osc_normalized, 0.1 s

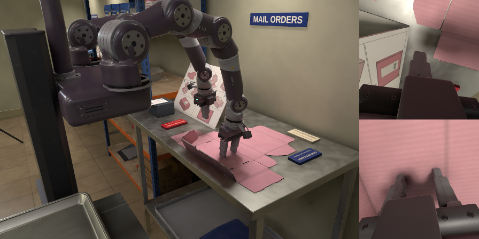R 475 -129 17, -1 16 -99, 100 6 0, 50. L 549 116 78, 12 14 -98, -99 -3 -13, 0. Base. Camera -204 -871 560, 49 79 -37, 84 -54 -4

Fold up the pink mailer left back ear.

[0.000, 0.000, 0.000, 0.000, 0.000, 0.000, -0.06, -0.020, -0.026, -0.013, -0.039, 0.035, -0.007, 1.00, 0.000, 0.000, 0.000]
